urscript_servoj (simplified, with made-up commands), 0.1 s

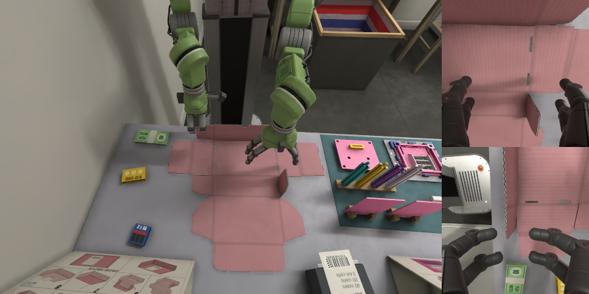R joints -8 -28 52 89 120 148 130, 395 -151 94, 0 0 -100, 100 -4 0, 42, tips 18 -32 134, 18 26 130, -18 26 130, -18 -26 130. L joints -15 10 25 73 128 137 50, 521 77 73, 0 0 -100, 6 100 0, 126, tips 18 74 146, 18 -74 147, -18 -74 147, -18 74 147. Torso joints 744. Base. Camera 864 -86 661, -55 1 -84, 3 100 -1
right: servoj([-0.1447, -0.4899, 0.9005, 1.5567, 2.0970, 2.5812, 2.2767])
right: rq_move(170)
right: set_thumb([0.018, -0.032, 0.134])
right: set_index([0.018, 0.026, 0.130])
right: set_middle([-0.018, 0.026, 0.130])
right: set_ring([-0.018, -0.026, 0.130])
left: servoj([-0.2658, 0.1663, 0.4443, 1.2665, 2.2389, 2.3917, 0.8779])
left: rq_move(0)
left: set_thumb([0.018, 0.074, 0.146])
left: set_index([0.018, -0.074, 0.147])
left: set_middle([-0.018, -0.074, 0.147])
left: set_ring([-0.018, 0.074, 0.147])
set_torso([0.744])
set_base([0.000, 0.000, 0.0000])

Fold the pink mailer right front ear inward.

right: servoj([-0.1468, -0.4904, 0.9005, 1.5555, 2.0874, 2.5885, 2.2893])
right: rq_move(173)
right: set_thumb([0.018, -0.029, 0.131])
right: set_index([0.018, 0.028, 0.131])
right: set_middle([-0.018, 0.028, 0.131])
right: set_ring([-0.018, -0.028, 0.131])
left: servoj([-0.2703, 0.1741, 0.4152, 1.2655, 2.2700, 2.3490, 0.9129])
left: set_ring([-0.018, 0.073, 0.147])
set_base([0.000, 0.000, 0.0002])
